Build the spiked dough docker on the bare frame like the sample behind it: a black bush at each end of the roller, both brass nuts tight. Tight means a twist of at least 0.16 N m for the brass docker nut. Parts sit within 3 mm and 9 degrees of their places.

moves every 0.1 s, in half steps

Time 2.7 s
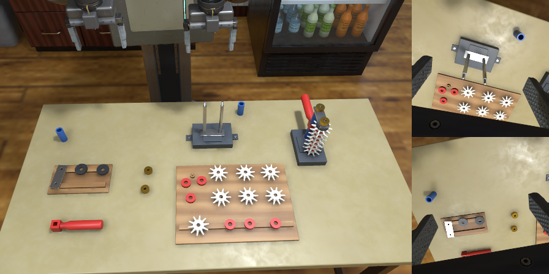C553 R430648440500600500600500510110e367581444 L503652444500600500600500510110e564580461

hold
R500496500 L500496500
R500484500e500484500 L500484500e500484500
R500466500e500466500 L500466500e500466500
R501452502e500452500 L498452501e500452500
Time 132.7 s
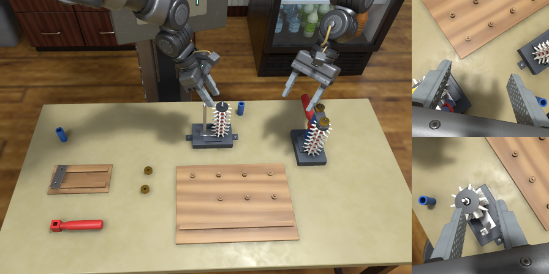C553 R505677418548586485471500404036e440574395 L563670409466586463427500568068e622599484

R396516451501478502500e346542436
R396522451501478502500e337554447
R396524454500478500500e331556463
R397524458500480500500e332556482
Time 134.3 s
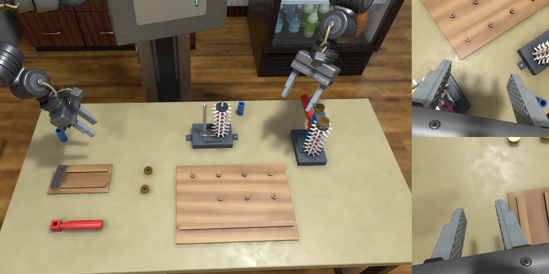C553 R417696408551586505510500401036e326618425 L562670409466586463427500568068e622599484

R395528538
R395530538
R396534540
R404538537
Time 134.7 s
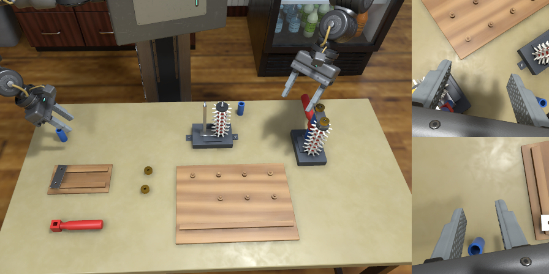C553 R395702416551586505510500400036e316626452 L562670409466586463427500568068e622599484

R427542528e489520577
R453540517e496514540
R477526506
R491512501
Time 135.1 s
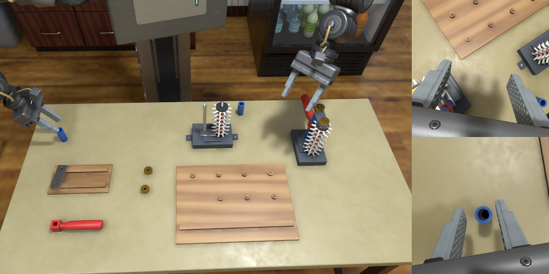C553 R384709420551586505510500401036e315629463 L563670409466586463427500568068e622599484

hold
hold
hold
R502520499 L500500500
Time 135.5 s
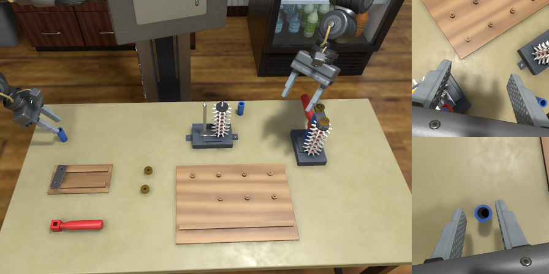C553 R384710420550586505510500400036e315629463 L563670409466586463427500568068e622599484

R503540498e502484469
R502546499e503480463
R500538500e504484468
R500522500498502501500e502488482
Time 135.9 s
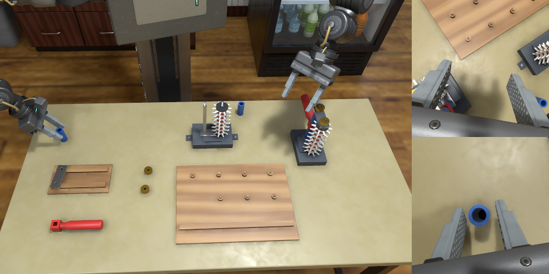C553 R385719420550586505510500401036e315626457 L563670409466587463427500568068e622599484

R498508501e500488490
Re500496497
hold
hold
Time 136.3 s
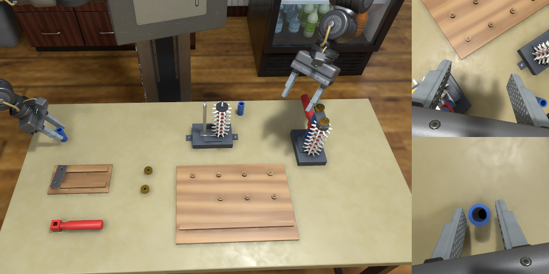C553 R385719420550587505509500400036e315624456 L563670409466586463427500568068e622599484

R500500500500500500464
hold
hold
hold
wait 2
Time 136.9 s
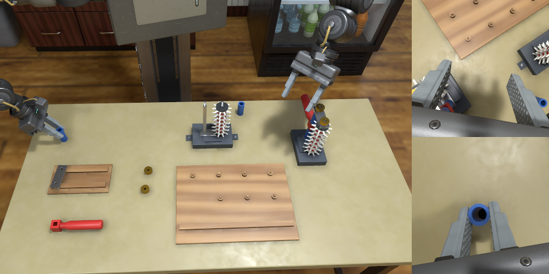C553 R385719420550587505509500400022e315624456 L563670409466587463427500568068e622599484

R502476499
R506452498500498500500
R532436487500496500500
R561436476500494500500
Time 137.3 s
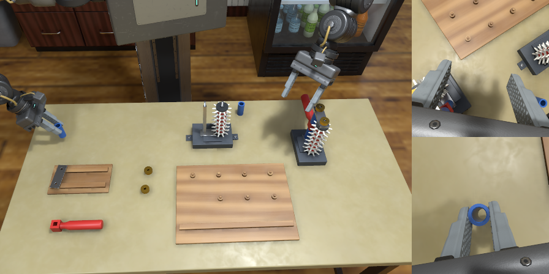C553 R387711419550587505510500401022e315624457 L562670409466586463427500568068e622599484

R585442464500490500500
R596450459500490500500
R600458458502490499500
R601460459502490499500
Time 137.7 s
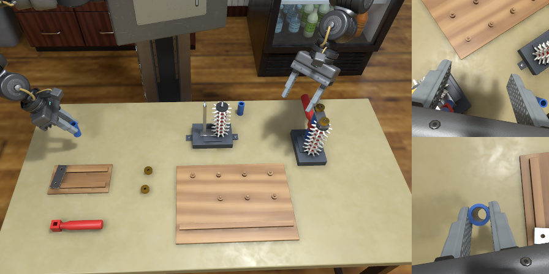C553 R405701411549587508517500401022e321622437 L563670409466587463427500568068e622599484

R601462462500490500500e563472379
R602464464500490500500
R603464466499490498500
R605464474499490498500
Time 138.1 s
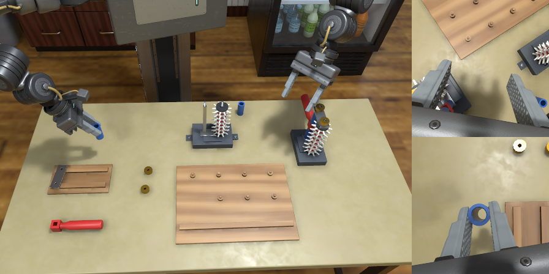C553 R426693404548587512524500403022e335616412 L563670409466587463427500568068e622599484

R606462483499492498500
R606460490500492500500e593464416
R606460500e600462426
R607460509e601460435
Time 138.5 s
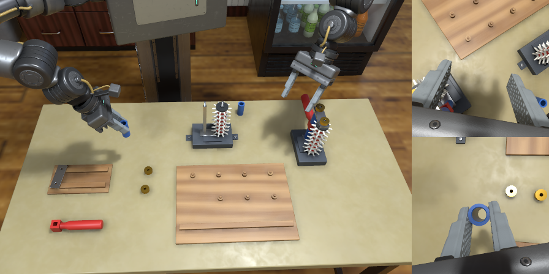C553 R447685401547587515529500404022e354609395 L562670409466587463427500568068e622599484

R606462520e602466444
R603462527e608464452
R600462537e609464459
R599462542e614464467
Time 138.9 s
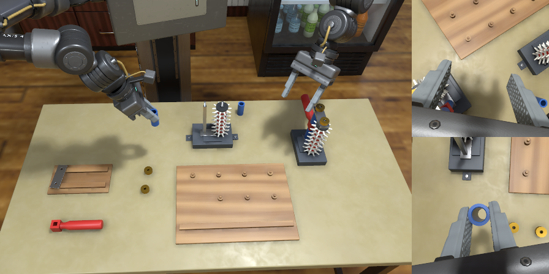C553 R468678406547587514529500404022e377602385 L563670409466587463427500568068e622599484

R598464548e616462476
R598466551e623462486
R599470552e623464493
R596476552e620470500
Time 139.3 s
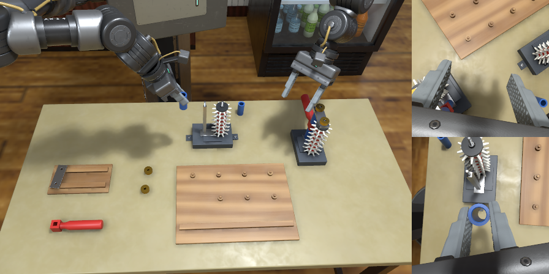C553 R488671416547587514529500404022e401594381 L563670409466587463427500568068e622599484

R580494543e603488503
R561510530e577504501
R532518517e540514498
R511514505e516512498
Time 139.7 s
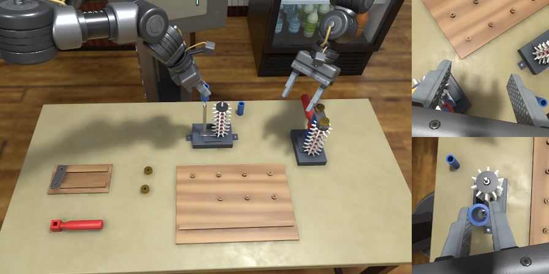C553 R502672423547587514529500404022e418594381 L563670409466586463427500568068e622599484

R498508501e500508497
Re499502498
hold
hold
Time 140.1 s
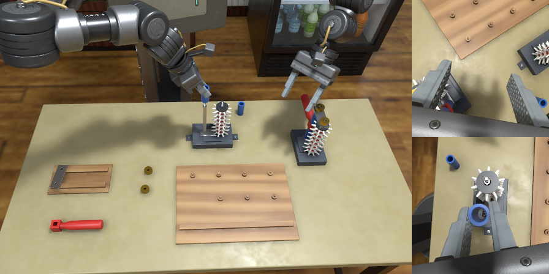C553 R501673423548587514529500404022e418595381 L563670409466587463427500568068e622599484

hold
R499510498
R497520500
R500528500
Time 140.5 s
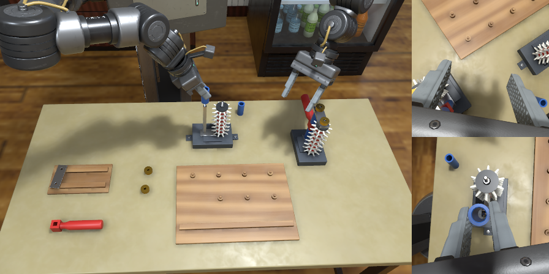C553 R501675423548587514529500404022e419596381 L563670409466586463427500568068e622599484

R500530500
R500524500
R500516500
hold
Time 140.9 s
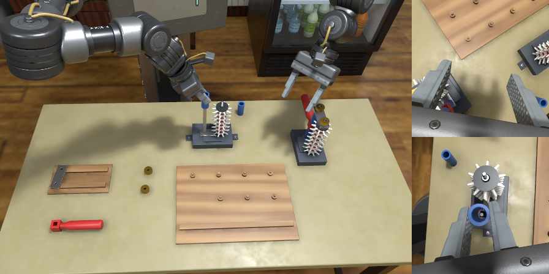C553 R501680423547587514529500404022e420601380 L563670409466587463427500568068e622599484

hold
hold
R498522501
R498548501
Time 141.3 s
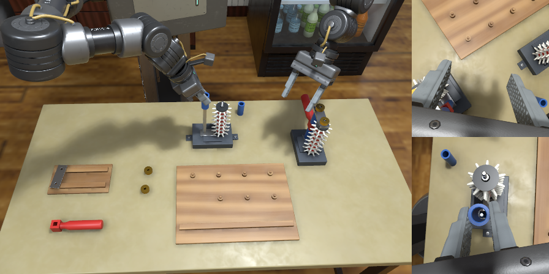C553 R501681423547587514529500404022e420602379 L563670409466586463427500568068e622599484

R500574500
R500584500e508572494
R500588500e502576496
R500586500e497580495
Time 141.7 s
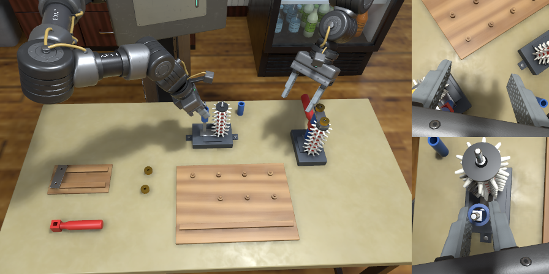C553 R501697423547587514529500404022e421616378 L563670409466587463427500568068e622599484

R500576500e498570501
R497564500e496556501
R500540500e498532501
R500522500500500500514
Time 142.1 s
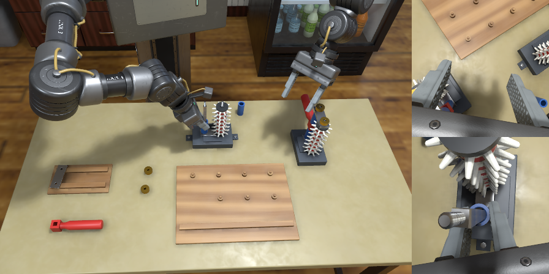C553 R501710423548587515529500404022e421628378 L563670409466587463427500568068e622599484

R500506500500500500510
hold
hold
R500500500
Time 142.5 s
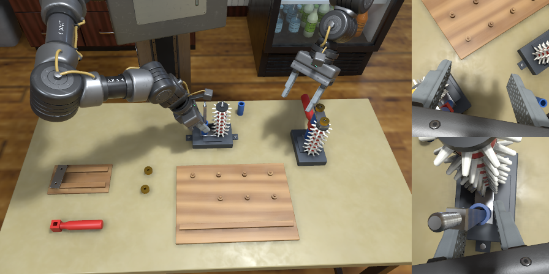C553 R501711423548587515529500404032e421629378 L563670409466586463427500568068e622599484

hold
hold
R498476501 L488510514498506501468
R500450500 L477522529497514502500
R500418500 L467532543496524505500
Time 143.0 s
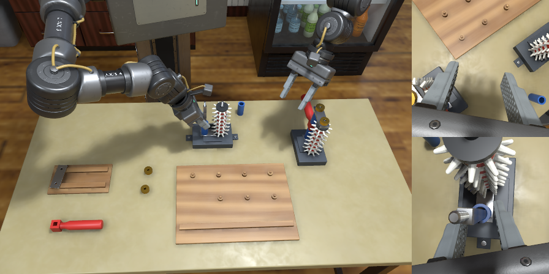C553 R501705423548587515529500404032e421625378 L560673413463586464432500573045e623600485

R500400500 L462536550495530506500
R499390498 L460540554495534506500
R490398493e484402509 L458540552494536509500
R461432469498502504500 L458540552495536511500
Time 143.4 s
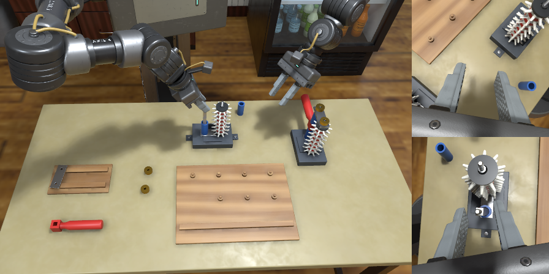C553 R500684422548587514529500404032e419607379 L552681423450582472451500587036e625607488

R429474445497504510505 L458540552497536510500
R411504431497506512500 L457540550496536508500e500526497
R406516427497506512500 L456540549497536510500e499524491
R407522429498506514500 L458542552497536510500e495524486
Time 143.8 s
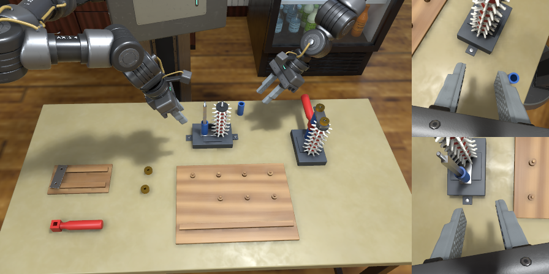C553 R482684408541591510525500403037e402601379 L543689434440578484474500597036e626613488

R411524431498508514500 L461542552497536510500
R412524432498508514500 L463544551500536510500
R410526429497506512500 L462546550500536510500
R409526428497506512500e434502518 L462548547500536510500
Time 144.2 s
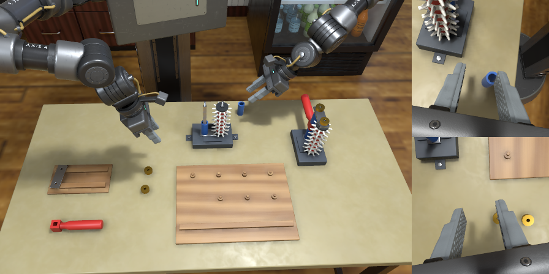C553 R464690394533594507520500402037e385603382 L535698444433574499499500600036e625619484

R409528428496506515500 L463550544500534510500
R411526431496508515500 L473550534500526507500
R412528432498506514500 L483546524501518504500
R411530431498506514500 L494528512
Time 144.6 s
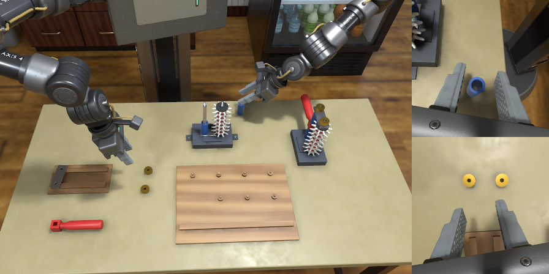C553 R446695380524597504516500401037e374604385 L530708450430571511516501599036e622626477

R410530429498506514500
R411530431498508514500e474502511 L500500500
R412530432498508514500 L500500500
R414530431498506514500
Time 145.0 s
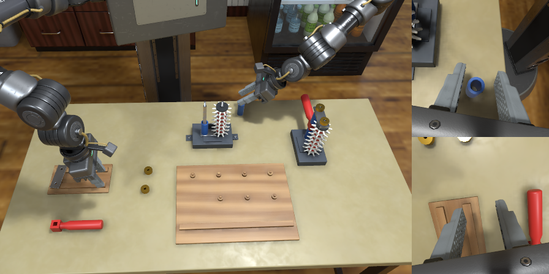C553 R428701366515599502511501401037e367606388 L530708450430571511516501599036e622627476

R411532431498506514500
R412532432498506514500
R412534432498508514500
R415538433498508514500
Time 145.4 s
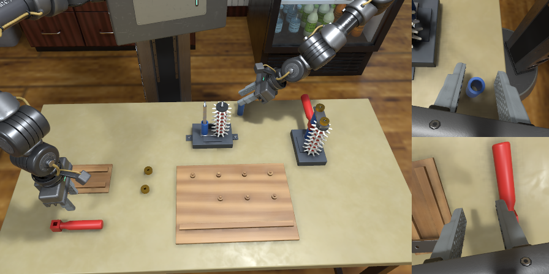C553 R410708352506600501506501400037e366609388 L530708450430571511516501599036e622627476

R420540437498506514500e507530493
R438542451497504510500e510534493
R461538469497502507500e508532494
R482524486e505520497
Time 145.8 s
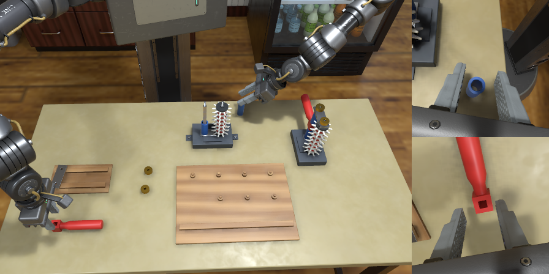C553 R398716344500600500504500400037e367615387 L530708450430571511516500599036e622627476

R495508493e503504498
hold
hold
hold
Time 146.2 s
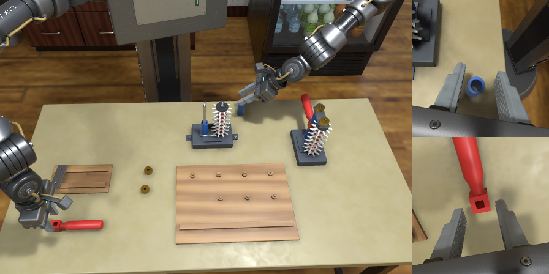C553 R398716343500600500504500400037e368616387 L530708450430571511516501599036e622627476

R500516500500502500500 L499526498
R501530502 L499548498e491526484
R501534502 L500556500e490528483
R502526499 L502544499
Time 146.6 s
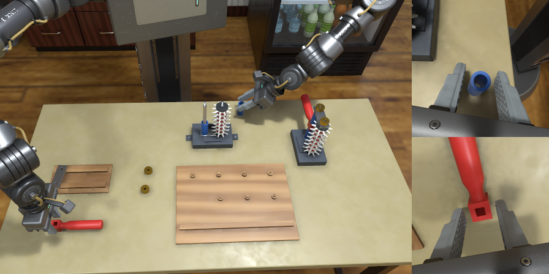C553 R398722343500600500503500400037e369618386 L530717450430571511516500599036e620630474

R500516500 L500526500
L501510502
hold
hold
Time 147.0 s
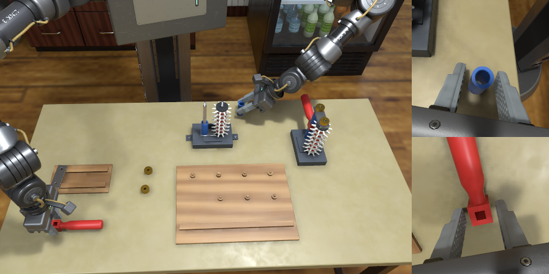C553 R398723343500600500503500400037e369620386 L530719450430571511516501599036e620632473

R502500499500500500463 L500500500500500500464
hold
R500500500
hold
